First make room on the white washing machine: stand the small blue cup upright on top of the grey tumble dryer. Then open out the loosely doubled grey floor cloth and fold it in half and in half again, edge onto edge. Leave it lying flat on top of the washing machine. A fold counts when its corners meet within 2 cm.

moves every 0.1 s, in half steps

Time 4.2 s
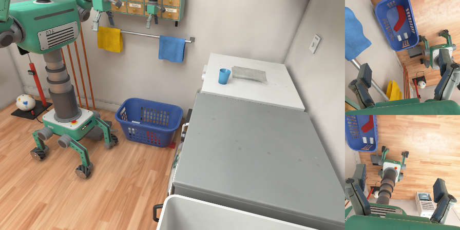C537 R423583523500600500465500406116e343517494 L473605631500600500465500406116e396516643

R497498499 L497496499
hold
B501500500
B502500500
B503499501
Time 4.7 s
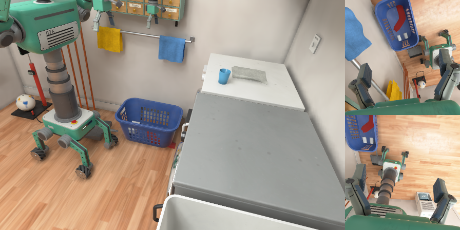C537 R423583523500600500465500406116e344517494 L474605631500600500465500406116e396516643

B505499501
B506499501
B506499501
B507498501
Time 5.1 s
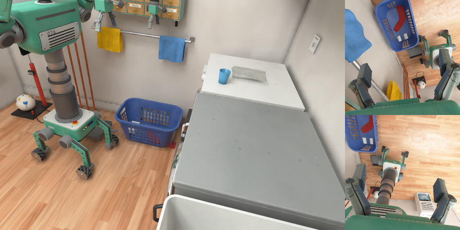C537 R426583522500600500465500406116e346517493 L476605630500600500466500406116e398517642

B508498501
B509498501
B509498501
B510498502
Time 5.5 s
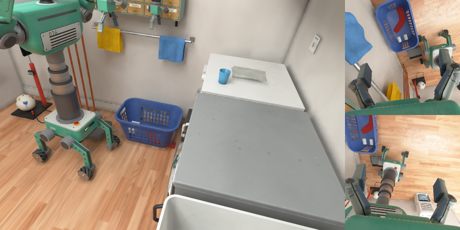C537 R429583520500600500466500406116e349517491 L479605629500600500466500406116e401516640

B510498502
B510498502
B510498501
B511498501
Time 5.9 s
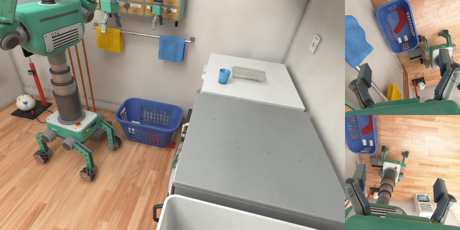C537 R433583519500600500466500406116e353517489 L482605627500600500466500406116e404516638

B511498502
B511498502
B510498502
B510499501
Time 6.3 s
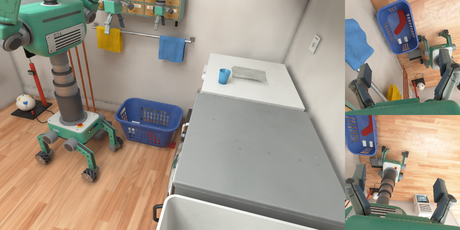C537 R438583517500600500467500406116e358517487 L486605626500600500467500406116e408516636

B509499501
B509498501
B508498502
B507499501
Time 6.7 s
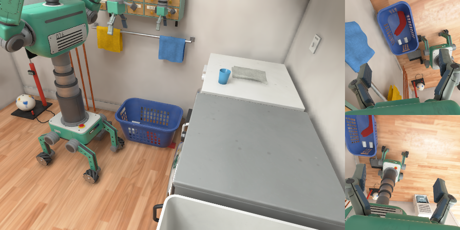C537 R441583515500600500467500406116e362517485 L489605624500600500467500406116e411516635

B506499501
B505499501
B504499501
B503499500
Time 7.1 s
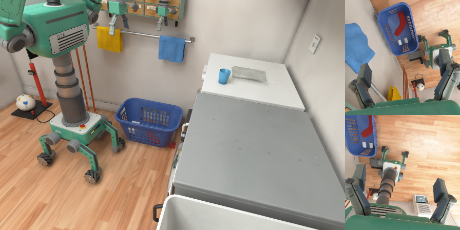C537 R443583515500600500467500406116e364517484 L491605624500600500467500405116e413516634

B503499500
hold
hold
hold
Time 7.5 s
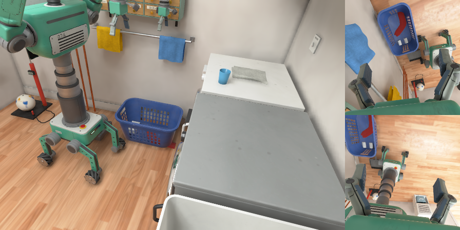C537 R443583514500600500467500406116e364517484 L491605623500600500467500405116e413516633

hold
B501500500
hold
B502500501
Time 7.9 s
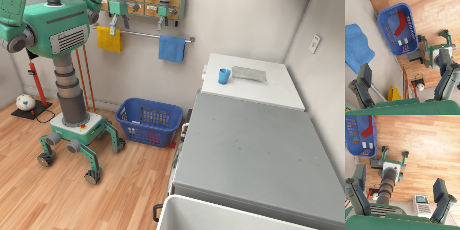C537 R444583514500600500467500406116e365517483 L492605623500600500467500405116e414516633

B503500501
hold
B503499500
B503499500
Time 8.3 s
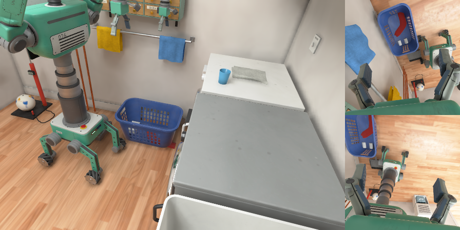C537 R445583514500600500467500405116e366517483 L493605623500600500468500405116e415517633

B504499501
B504499501
B504499501
B504499500
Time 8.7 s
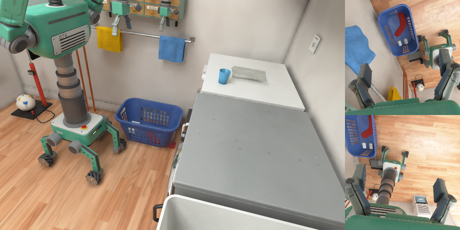C537 R446583513500600500468500405116e367517482 L494605622500600500468500405116e416516632

B504500500
B505499501
B505499501
B505499501
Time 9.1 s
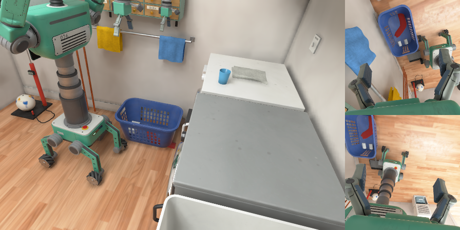C537 R448583512500600500468500405116e369517481 L496605622500600500468500405116e417516631

B505499501
R495496498 B506499501
B506499500
B506498500
